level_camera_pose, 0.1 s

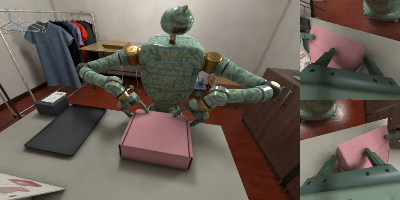R -38 463 573, 63 77 -12, 76 -64 -13, 91. L 187 462 533, -60 79 10, 78 61 -14, 91. Base. Camera 1266, 2 54 84, 100 -4 0
R490616393563577488576436487091 L547615383440579510578561486091 B500500500

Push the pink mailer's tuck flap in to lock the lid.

R490617393561578488577437486090 L547609382441580510579560486090
